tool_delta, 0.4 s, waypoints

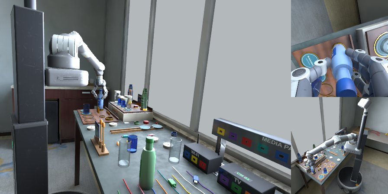R -417 279 1582, 7 100 1, 99 -7 14, 47, tips 0 -32 176, 30 22 177, 0 38 179, -30 23 177. Base. Camera 421, 1 15 99, 100 -8 0

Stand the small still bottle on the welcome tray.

R499499511500500500485t500514496i500497499m500483496r500495498 B500500500
